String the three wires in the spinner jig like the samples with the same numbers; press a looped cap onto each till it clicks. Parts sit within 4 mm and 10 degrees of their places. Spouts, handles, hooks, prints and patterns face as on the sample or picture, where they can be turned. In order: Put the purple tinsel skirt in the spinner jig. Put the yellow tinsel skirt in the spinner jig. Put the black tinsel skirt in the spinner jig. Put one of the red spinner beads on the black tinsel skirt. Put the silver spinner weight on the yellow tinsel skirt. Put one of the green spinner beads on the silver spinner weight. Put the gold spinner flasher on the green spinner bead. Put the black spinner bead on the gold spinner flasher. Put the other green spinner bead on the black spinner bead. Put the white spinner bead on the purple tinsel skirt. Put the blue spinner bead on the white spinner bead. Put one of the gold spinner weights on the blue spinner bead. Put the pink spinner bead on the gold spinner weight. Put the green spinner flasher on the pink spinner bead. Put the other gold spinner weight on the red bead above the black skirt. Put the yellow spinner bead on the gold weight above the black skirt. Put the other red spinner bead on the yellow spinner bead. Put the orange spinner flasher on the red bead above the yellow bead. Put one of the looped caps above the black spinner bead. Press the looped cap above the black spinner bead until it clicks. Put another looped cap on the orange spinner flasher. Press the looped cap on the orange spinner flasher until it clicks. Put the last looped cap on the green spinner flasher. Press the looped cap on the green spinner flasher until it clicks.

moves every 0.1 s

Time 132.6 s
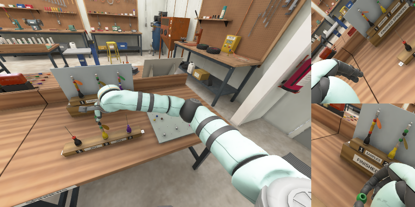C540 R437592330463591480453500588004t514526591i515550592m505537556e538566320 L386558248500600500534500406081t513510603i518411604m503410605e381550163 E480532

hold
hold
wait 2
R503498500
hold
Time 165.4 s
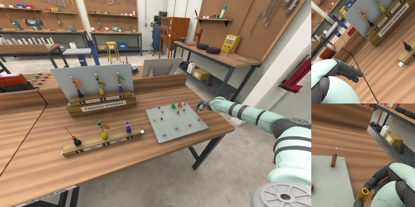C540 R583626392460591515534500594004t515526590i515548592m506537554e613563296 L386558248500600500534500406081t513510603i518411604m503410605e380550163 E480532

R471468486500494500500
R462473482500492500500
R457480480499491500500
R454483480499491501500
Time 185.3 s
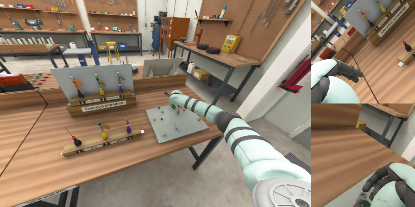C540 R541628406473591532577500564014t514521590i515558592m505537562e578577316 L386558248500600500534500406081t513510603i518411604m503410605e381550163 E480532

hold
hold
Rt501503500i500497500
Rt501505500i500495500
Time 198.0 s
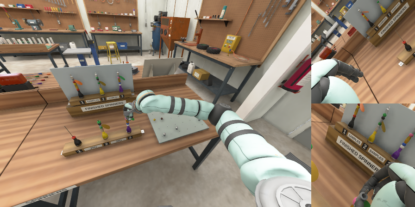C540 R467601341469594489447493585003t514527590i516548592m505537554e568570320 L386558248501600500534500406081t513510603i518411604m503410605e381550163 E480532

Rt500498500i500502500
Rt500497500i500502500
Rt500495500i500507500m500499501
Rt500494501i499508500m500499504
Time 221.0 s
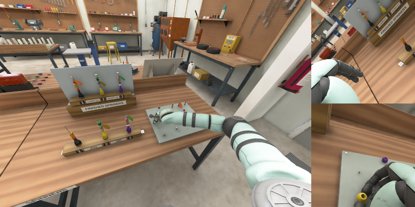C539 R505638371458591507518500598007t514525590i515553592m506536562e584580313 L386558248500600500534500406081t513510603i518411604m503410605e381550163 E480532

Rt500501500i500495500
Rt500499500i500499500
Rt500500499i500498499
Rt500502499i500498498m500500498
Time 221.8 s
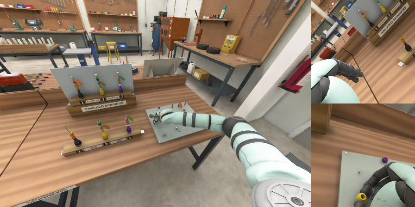C539 R505638371458591507518500598005t515526590i516549592m506536559e584580313 L386558248500600500534500406081t513510603i518411604m503410605e381550163 E480532

R501497499m500500498
R501492499t500503499m500501498
R501484500
R500474499
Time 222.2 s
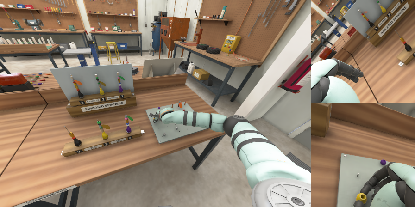C539 R505634371458591507518500598005t515526590i515549592m506537556e585578313 L386558248500600500534500406081t513510603i518411604m503410605e381550163 E480532

R498465498
R490459494500497500500
R481456489500495500500e494479509
R474457486500494500500e488479510
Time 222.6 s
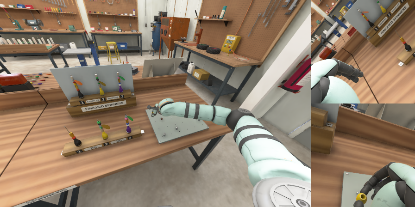C540 R500617368458591506514500599005t515526590i515549592m506537556e585570315 L386558248500600500534500406081t513510603i518411604m503410605e381550163 E480532

R469460484500492500500
R468460483500491500500
R469461483500492500500
R467462482500492500500
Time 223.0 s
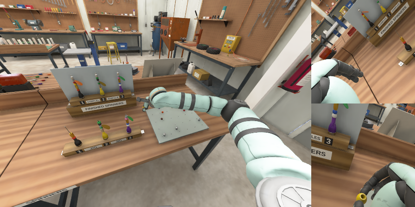C539 R486601361458591501502500600005t515526590i515549592m506537556e577563320 L386558248500600500534500406081t513510603i518411604m503410605e381550163 E480532

R466464481500492501500
R462471479500492501500
R458479477500491500500
R456489476500491500500
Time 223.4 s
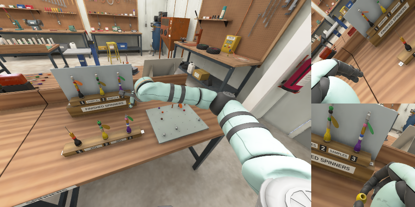C539 R469588352458591496489500599005t515526590i515549592m506537556e564558323 L386558248500600500534500406081t513510603i518411604m503410605e381550163 E480532

R455496476500492501500
R455499476500492501500e460500500
R455500475500492500500
R455500475500492500500
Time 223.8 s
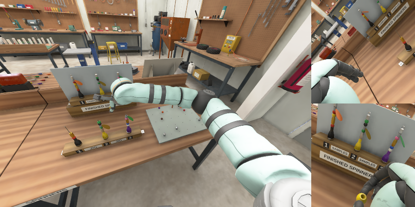C540 R448588341460591490477500597005t515526590i515549592m506537556e546557323 L386558248500600500534500406081t513510603i518411604m503410605e381550163 E480532

R455500475500492501500
R455500475500492501500
R455500476500492501500
R455500476500492501500
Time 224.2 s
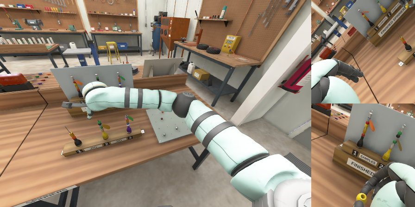C539 R427589330461591485465501594005t515526590i515549592m506537556e527558318 L386558248500600500534500406081t513510603i518411604m503410605e381550163 E480532

R457500477500493501500
R463502480501494501500
R470503483501495501500
R481505489500496501500
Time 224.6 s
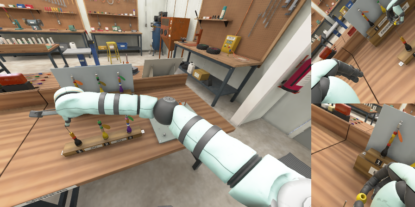C539 R410590321463591481456500590005t515526590i515549592m506537556e512558310 L386558248500600500534500406081t513510603i518411604m503410605e381550163 E480532

R491505494500497501500
R497503497
hold
hold
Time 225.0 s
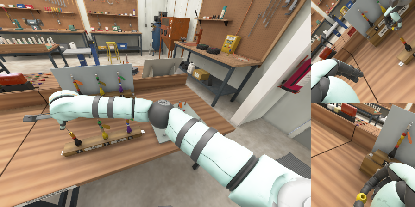C539 R407592319463591480453500588005t515526590i515549592m506537556e509559308 L386558248500600500534500406081t513510603i518411604m503410605e381550163 E480532

hold
hold
hold
R503498500
hold
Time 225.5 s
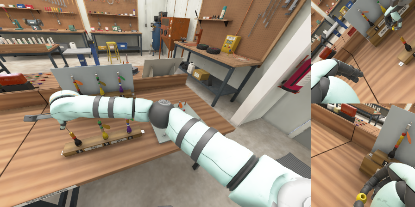C539 R407592320463591480453500588005t515526590i515549592m506537556e510559308 L386558248501600500534500406081t513510603i518411604m503410605e381550163 E480532

hold
hold
R502502499
R502506500
R501506500
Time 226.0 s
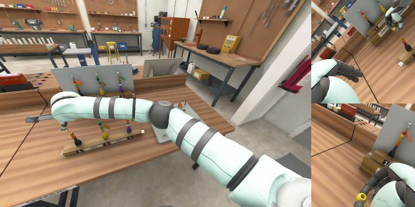C539 R407594320463591480453500588005t515526590i515549592m506537556e510560308 L386558248501600500534500406081t513510603i518411604m503410605e381550163 E480532

R501505499
R502508499
R502513499e500505499
R502518499
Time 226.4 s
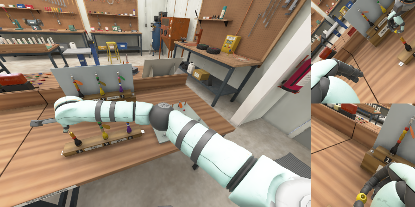C539 R407599320463591480453500588005t515526590i515549592m506537556e510562308 L386558248501600500534500406081t513510603i518411604m503410605e381550163 E480532

R501520499
R501517499
R502511499
R502505499
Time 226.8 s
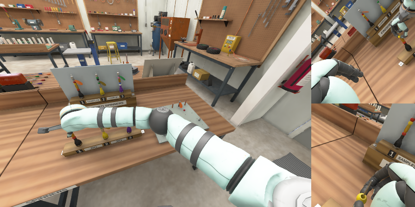C539 R407607319463591480453500588005t515526590i515549592m506537556e510566307 L386558248501600500534500406081t513510603i518411604m503410605e381550163 E480532

hold
hold
hold
R501497500t500501500i500499500
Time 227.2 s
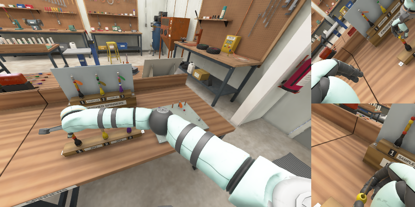C539 R407607319463591480453500588005t515526590i515549592m506537556e510567307 L386558248501600500534500406081t513510603i518411604m503410605e381550163 E480532

Rt500499500i500501500
R502496500t500498500i500501500
R505493500t500498500i500502500
R508488502t500497500i500503500
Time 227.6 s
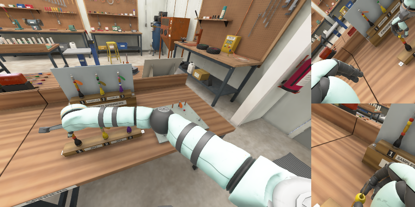C539 R408605320463591480453500588008t515524590i515551592m506537556e511566307 L386558248501600500534500406081t513510603i518411604m503410605e381550163 E480532

R512479505t499495500i499507500m500500501
R517471507t499497500i499506499m500499504
R525469511500501500500
R534470516500503500500m500500504e528485518
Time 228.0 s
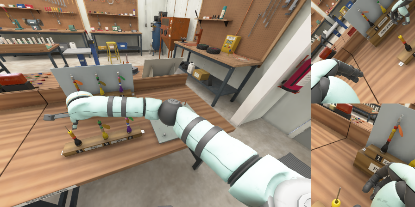C539 R417594324462591481455500589014t514520590i514558591m506536559e518562313 L386558248501600500534500406081t513510603i518411604m503410605e381550163 E480532

R541479520500505500500m499500503e535489519
R545489521500506500500e539496517
R548496522499507500500e541500514
R548498523499507500500m500500501e542500511
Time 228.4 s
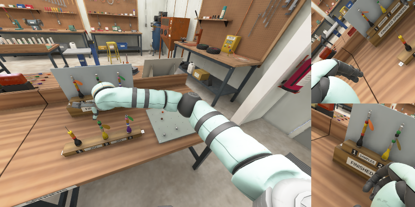C539 R436590334460590485463500593014t514520590i514558591m505536562e535559321 L386558248501600500534500406081t513510603i518411604m503410605e381550163 E480532

R548499523500507499500
R548500522500507499500
R548500522500507500500
R548502522500507500500
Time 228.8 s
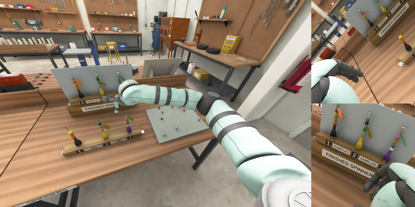C539 R457590345459590489474499596014t514520590i514558591m505536562e554559323 L386558248501600500534500406081t513510603i518411604m503410605e381550163 E480532

R547505522499507499500
R547508521499507499500
R547511521500507500500
R546513520500507500500
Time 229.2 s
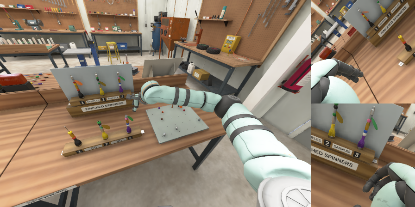C539 R477595354458590493484500599014t514520590i514558591m505536562e571561321 L386558248501600500534500406081t513510603i518411604m503410605e381550163 E480532

R545514520500508499500
R545515520500508499500
R545515520500507500500
R545515519500507500500e529499488
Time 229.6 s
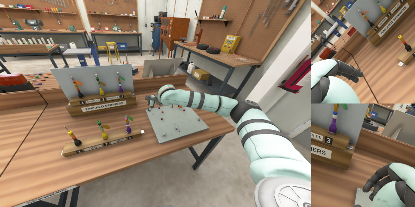C539 R497602364457590498495500600014t514520590i514558591m505536562e586563316 L386558248501600500534500406081t513510603i518411604m503410605e381550163 E480532

R545515519500507500500
R545514520500507500500
R545514520500507500500
R545515519500507500500
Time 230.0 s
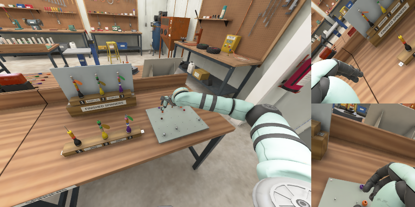C540 R517609373457590502506501600014t514520590i514558591m505536562e597562310 L386558248501600500534500406081t513510603i518411604m503410605e381550163 E480532

R545515519501507499500
R544515519501507499500
R544515520500508500500
R545515520500508500500
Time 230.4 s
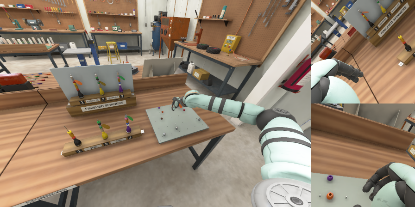C540 R536616382458591507517500598014t514520590i514558591m505536562e603562306 L386558248500600500534500406081t513510603i518411604m503410605e381550163 E480532

R545515519500507500500
R545515519500507500500e504500496
R544516519500507500500
R541516518501507499500
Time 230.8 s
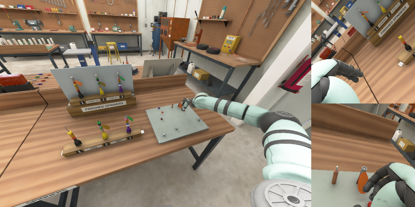C539 R556624391459590511527501596014t514520590i514558591m505536562e606563303 L386558248500600500534500406081t513510603i518411604m503410605e380550163 E480532

R535516515501507499500
R527514512500505500500
R519511508500504500500
R512507504
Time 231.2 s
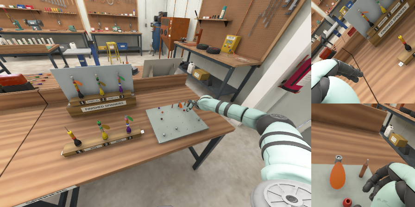C539 R567630396460591514534501594014t514520590i514558591m505536562e605567303 L386558248500600500534500406081t513510603i518411604m503410605e380550163 E480532

hold
R501499500
hold
hold
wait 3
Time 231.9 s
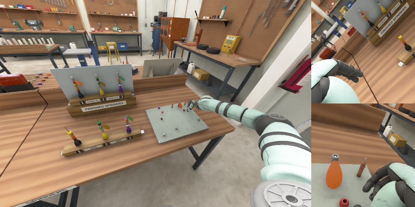C539 R567631397460591514534500594014t514520590i514558591m505536562e604567304 L386558248500600500534500406081t513510603i518411604m503410605e380550163 E480532

R499498498
hold
hold
hold
R495501501
